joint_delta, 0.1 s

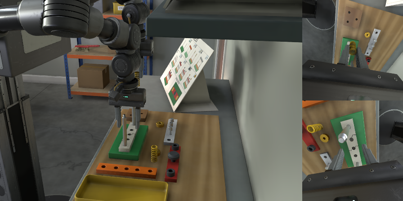R joints 101 11 -115 101 -65 6 78, 498 -96 97, 0 0 -100, -98 -18 0, 50. L joints 115 7 -109 106 -68 19 109, 471 53 218, 0 0 -100, 98 18 0, 19. Torso joints 794. Base. Camera 873 -951 588, -30 87 -40, 94 33 1

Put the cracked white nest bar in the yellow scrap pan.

R473495490484511479489500 L500501500501500500501496 B500500500
